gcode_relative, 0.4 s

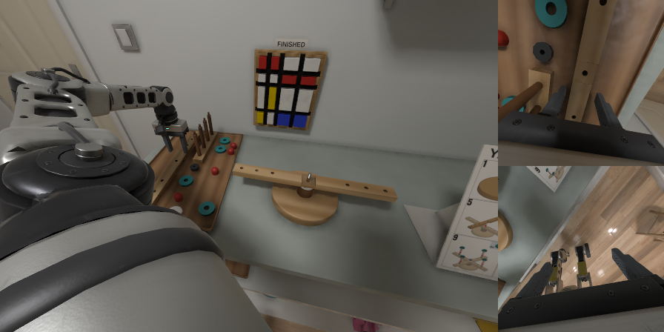R 363 -178 269, 0 0 -100, 0 -100 0, 110. L 254 685 58, 0 0 -100, -65 76 0, 54. Base. Head 49 41. Camera 95 64 473, 49 57 -66, 76 -65 0

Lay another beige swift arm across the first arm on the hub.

T2 G91 G1 X-0.5 Y0.4 Z-5.6
